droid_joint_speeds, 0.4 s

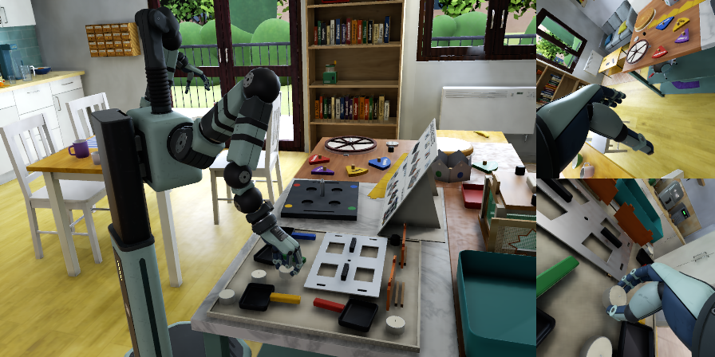R joints 150 38 -90 136 -46 29 -26, 145 -556 901, 1 0 -100, 44 -90 0, 32, tips 13 12 104, 20 57 106, 5 56 105, -9 34 53. L joints 160 -7 -86 110 -78 -31 -14, 345 421 1201, 0 0 -100, -100 0 0, 81, tips 13 10 103, 18 -89 104, 3 -89 105, -11 -90 102. Torso joints 718. Base. Camera -368 -1379 1518, 46 81 -36, 86 -51 -5

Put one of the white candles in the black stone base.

[-0.21, -0.68, 0.50, 0.09, 0.22, -0.17, 0.44, 0.78, 0.000, 0.003, -0.001, 0.000, 0.000, 0.000, 0.000, 0.000, 0.000, 0.000, 0.000, -0.007, 0.00, -0.01, 0.00, 0.01, 0.00, 0.00, 0.00, 0.00, 0.000, 0.000, 0.000, 0.000, 0.000, 0.000, 0.000, 0.000, 0.000, 0.000, 0.000, 0.000, 0.000, 0.000, 0.000, 0.000]
